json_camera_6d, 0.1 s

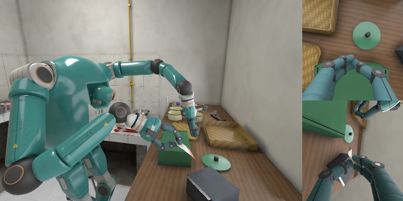R 93 154 551, 85 48 23, 52 -85 -13, 0, tips 0 -7 144, 12 6 146, -12 6 146. L 215 164 739, 25 95 17, -16 21 -96, 0, tips 0 5 145, 12 -4 146, -12 -3 146. Base. Camera 436, 0 -98 -22
{"right": {"position": [0.093, 0.154, 0.551], "rotation": [-0.129, -0.229, 0.965, 0.517, -0.846, -0.132], "gripper": 0.000, "thumb": [0.000, -0.007, 0.144], "index": [0.012, 0.006, 0.146], "middle": [-0.012, 0.006, 0.146]}, "left": {"position": [0.215, 0.164, 0.739], "rotation": [0.956, -0.213, -0.204, -0.159, 0.213, -0.964], "gripper": 0.000, "thumb": [0.000, 0.005, 0.145], "index": [0.012, -0.004, 0.146], "middle": [-0.012, -0.003, 0.146]}, "base": [0.000, 0.000, 0.000]}

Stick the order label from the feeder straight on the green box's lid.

{"right": {"position": [0.091, 0.143, 0.605], "rotation": [-0.007, -0.221, 0.975, 0.550, -0.816, -0.181], "gripper": 0.000, "thumb": [0.000, -0.003, 0.142], "index": [0.012, 0.002, 0.144], "middle": [-0.012, 0.003, 0.144]}, "left": {"position": [0.215, 0.164, 0.739], "rotation": [0.955, -0.213, -0.204, -0.159, 0.213, -0.964], "gripper": 0.000, "thumb": [0.000, 0.004, 0.144], "index": [0.012, -0.003, 0.146], "middle": [-0.012, -0.002, 0.146]}, "base": [0.000, 0.000, 0.000]}
